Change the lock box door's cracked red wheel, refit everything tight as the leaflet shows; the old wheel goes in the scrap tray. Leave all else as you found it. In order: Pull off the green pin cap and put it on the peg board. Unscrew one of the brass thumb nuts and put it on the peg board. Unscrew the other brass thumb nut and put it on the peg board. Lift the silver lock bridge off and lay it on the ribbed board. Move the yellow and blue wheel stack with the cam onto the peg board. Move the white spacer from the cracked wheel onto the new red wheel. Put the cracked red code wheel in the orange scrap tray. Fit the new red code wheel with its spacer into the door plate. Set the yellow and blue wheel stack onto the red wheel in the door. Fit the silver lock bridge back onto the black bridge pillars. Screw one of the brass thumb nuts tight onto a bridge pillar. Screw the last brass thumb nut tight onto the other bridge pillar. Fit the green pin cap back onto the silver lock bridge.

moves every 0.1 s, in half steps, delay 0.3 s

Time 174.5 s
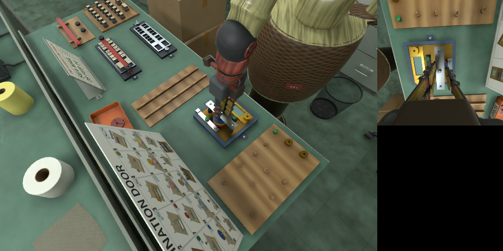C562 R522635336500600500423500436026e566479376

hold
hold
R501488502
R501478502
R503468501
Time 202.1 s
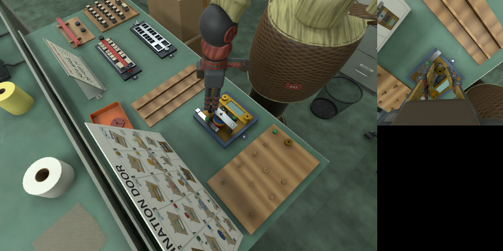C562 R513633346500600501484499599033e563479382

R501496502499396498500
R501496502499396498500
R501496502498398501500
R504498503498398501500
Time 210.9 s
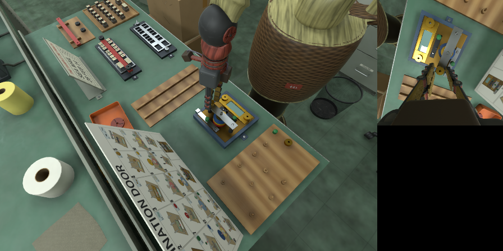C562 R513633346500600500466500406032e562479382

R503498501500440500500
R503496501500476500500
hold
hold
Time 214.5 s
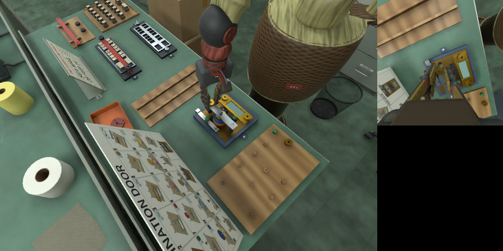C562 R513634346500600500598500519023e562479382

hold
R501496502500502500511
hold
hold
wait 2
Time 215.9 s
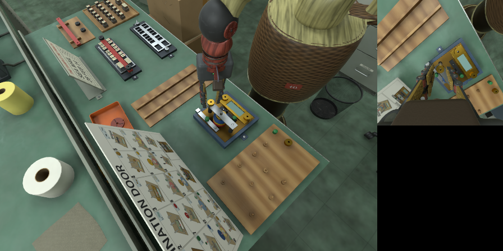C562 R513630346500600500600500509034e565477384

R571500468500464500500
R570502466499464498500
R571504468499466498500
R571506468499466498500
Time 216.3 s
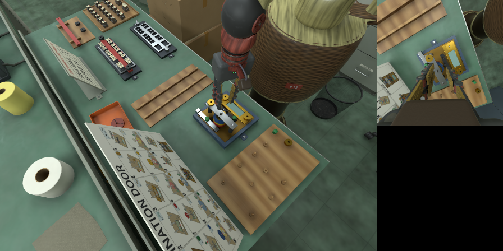C562 R526625340499600501595500530034e573473383

R571506468499466498500
R570508466499466498500
R570508466499466498500
R571510468499466498500
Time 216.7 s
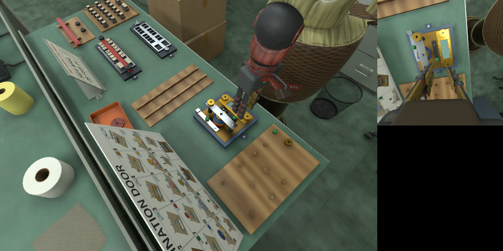C562 R543627332499600501582500557037e582472379

R570512469499466498500
R568514470499466498500
R567518468499466498500
R565524469499464498500
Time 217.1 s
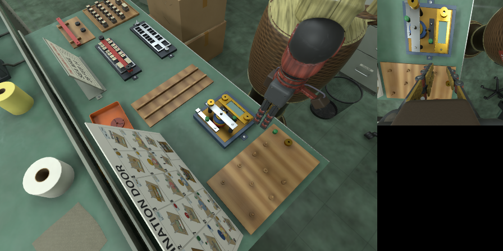C562 R558629324499600501565500576037e588473374

R560534472499464498500
R553540476499468498500
R534540483499478498500
R515536494499488498500
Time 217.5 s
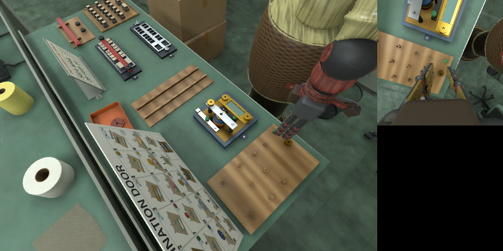C562 R573634317499600501542499591037e593476367

R502522499497496499500
R499510503
hold
hold
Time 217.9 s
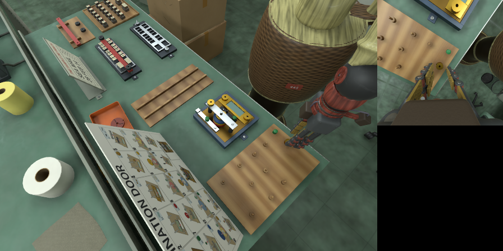C562 R579642314499600501529499596037e594481361

hold
R498498501
hold
R495498503
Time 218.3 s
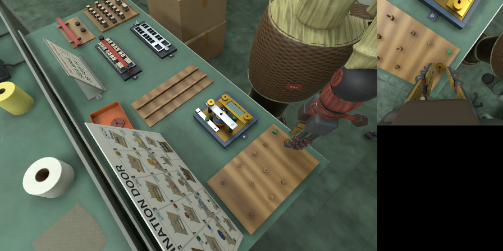C562 R579644314499600501528500596037e594482360

R495498503
hold
hold
R497506504
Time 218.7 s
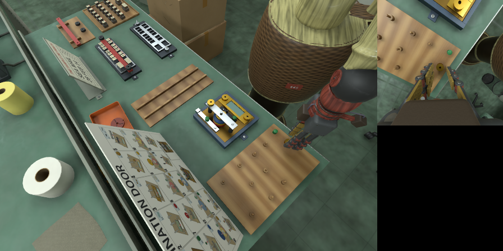C562 R579644314499600501528500596037e593482360

R497516504
R497526504
R496528502
R498518501
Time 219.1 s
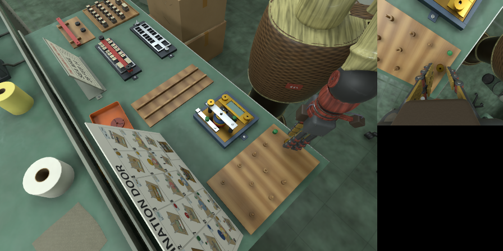C562 R579645314499600501528500596037e593482360

R499504503500500500463
R501502506
R500504504
hold
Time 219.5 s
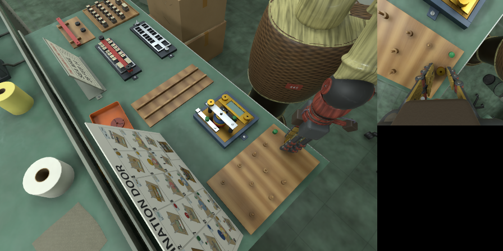C562 R578650314500600500529500596037e592486356

hold
hold
hold
hold
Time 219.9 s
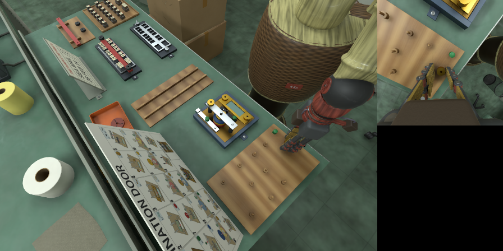C562 R578650313499600500529500596027e592486356

hold
hold
hold
R501490506
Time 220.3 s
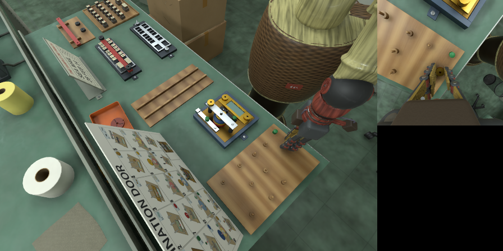C562 R578650314500600500529500596022e592486356

R501474506
R501458502
R499450503500496500500
R497450504500484500500
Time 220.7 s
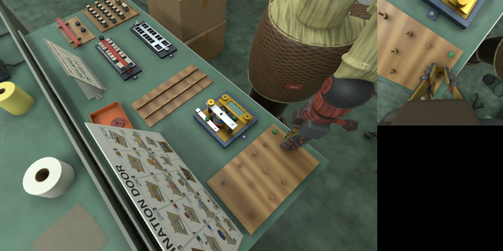C562 R578648314499600501529499596022e592484358

R491454505499472498500
R484460504501466497500
R478464505500466500500
R471468509500466500500
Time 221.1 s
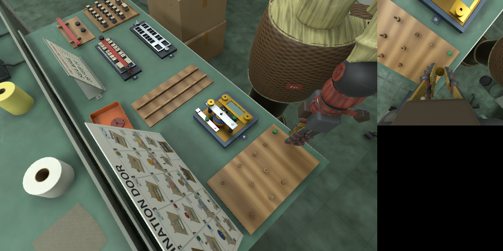C562 R578639315499600500520500598022e594479363

R467470511500466500500
R465474510500466500500
R463480511501464502500
R462482509501464502500
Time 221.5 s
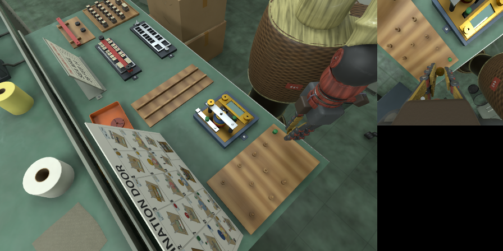C562 R572631316500600500491500600022e592474369

R460484510500466500500
R461486512500466500500
R461488512500466500500
R459490513500466500500
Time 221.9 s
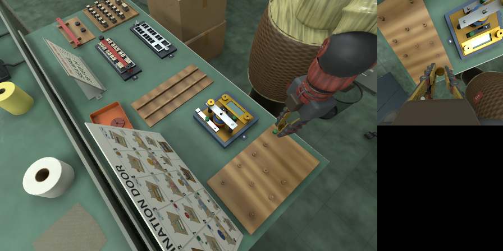C562 R563628317500600500465500594022e589473372

R459490513501466502500
R460490510501464502500
R460492510500464500500
R460494510500466500500
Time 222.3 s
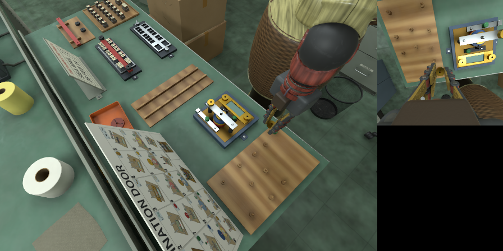C562 R555626320500600500442500581022e586473374

R461494512500466500500
R461494512499466503500
R461496512499466503500
R461498512500464500500
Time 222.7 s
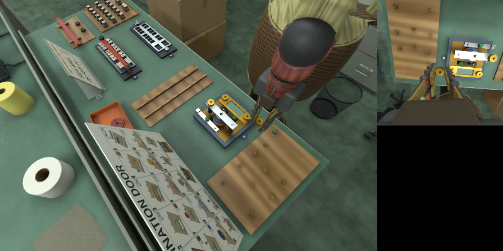C562 R546625322500600501422500563022e582473375

R460502510500464500500
R460506510501466502500
R465510510501468502500
R475518509500474500500
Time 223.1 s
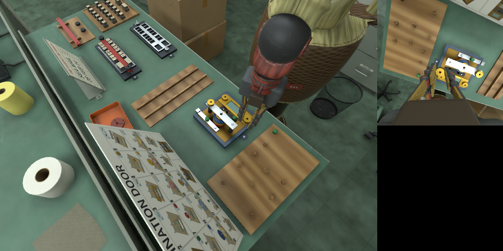C562 R538625324500600500410500543022e579474375

R485522506498482501500
R493516504
R502508504
hold
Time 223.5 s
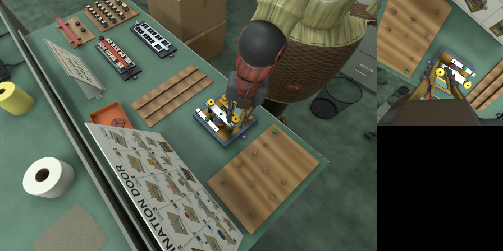C562 R530630325500600500402500521022e572477373

hold
R501496502500498500500
hold
hold
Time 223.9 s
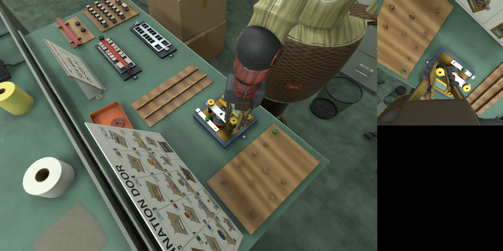C562 R530631325500600500402500520022e572478373

R503496501
hold
R505496502
R507494501
hold
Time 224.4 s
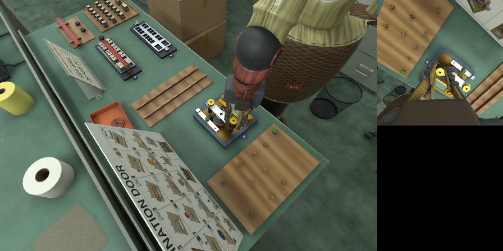C562 R530631325500600500402500519022e572478373

hold
hold
R500500500
R496502497
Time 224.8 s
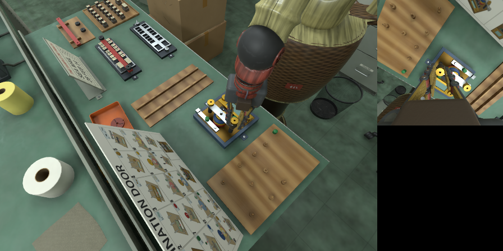C562 R531631325500600500402500519022e572478373

R497506499
R501506502
R504506503
R501504502
R501502502
